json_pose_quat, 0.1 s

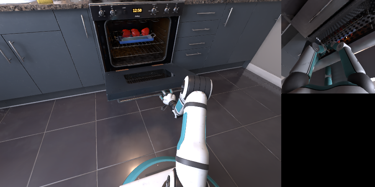R 738 -250 333, 100 -1 -5, 5 0 100, 36, tips 0 -13 146, 14 -7 147, 19 26 147, -19 26 147, -14 -7 147. Base. Head -16 41. Camera 23 162 1018, 72 -21 -66, -28 -96 0
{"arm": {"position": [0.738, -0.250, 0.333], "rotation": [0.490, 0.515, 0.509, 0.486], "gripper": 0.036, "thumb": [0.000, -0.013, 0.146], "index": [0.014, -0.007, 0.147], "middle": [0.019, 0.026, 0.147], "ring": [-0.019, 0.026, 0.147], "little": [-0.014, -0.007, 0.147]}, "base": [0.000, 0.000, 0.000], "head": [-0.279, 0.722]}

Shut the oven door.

{"arm": {"position": [0.747, -0.250, 0.381], "rotation": [0.491, 0.513, 0.508, 0.487], "gripper": 0.022, "index": [0.013, -0.004, 0.146], "middle": [0.012, 0.016, 0.147], "ring": [-0.012, 0.016, 0.147], "little": [-0.012, -0.004, 0.146]}}
